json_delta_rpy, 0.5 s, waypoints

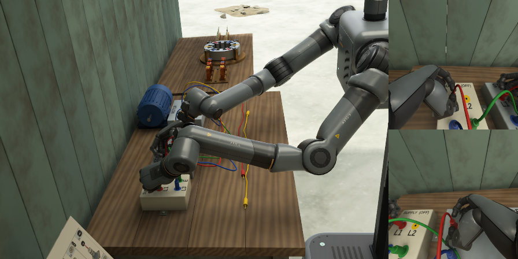R 713 161 69, 0 66 -75, 96 -21 -18, 12, tips 18 26 107, 26 65 109, 6 44 74, -13 40 67. L 711 313 88, 4 -64 -77, -97 -22 13, 0, tips 17 -35 108, 25 -54 109, 6 -44 74, -13 -41 65. Base. Camera 405 1353 814, 15 -87 -47, -99 -12 -10

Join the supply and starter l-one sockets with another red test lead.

{"right": {"position": {"x": -0.5, "y": -0.1, "z": -0.5}, "grip": 0.12, "thumb": {"thumb_x": -1.1, "thumb_y": 1.0, "thumb_z": 0.0}, "index": {"index_x": 0.2, "index_y": 0.5, "index_z": -0.1}, "middle": {"middle_x": 0.0, "middle_y": 0.2, "middle_z": -0.6}, "ring": {"ring_x": -0.2, "ring_y": 0.3, "ring_z": 0.2}}, "left": {"position": {"x": -0.6, "y": -0.2, "z": -26.0}, "rotation": {"roll": 0.0, "pitch": 0.1, "yaw": 0.0}, "thumb": {"thumb_x": 1.2, "thumb_y": -9.8, "thumb_z": -4.2}, "index": {"index_x": -1.0, "index_y": 9.9, "index_z": -6.0}, "middle": {"middle_x": 0.0, "middle_y": 0.0, "middle_z": -3.2}, "ring": {"ring_x": 0.0, "ring_y": -0.2, "ring_z": -2.3}}, "base": {"forward": 0.1, "left": 0.0, "turn_left": 0.0}}
